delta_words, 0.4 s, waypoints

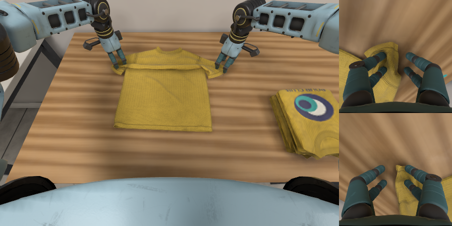R 238 470 485, 2 100 9, -61 8 -79, 40, tips 19 -29 131, 19 27 131, -19 28 131, -19 -28 131. L -226 469 511, 1 100 9, -50 -8 87, 40, tips 18 29 131, 19 -27 131, -19 -27 131, -19 28 131. Base. Head 0 62. Camera 494, 0 88 47, 100 0 0

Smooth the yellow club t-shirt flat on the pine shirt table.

R up 6 near 1 tipaway 0 open 1t500501500i500501500m500501500r500499500 L up 6 open 1t500500500i500499500m500498500r500501500 B500500500
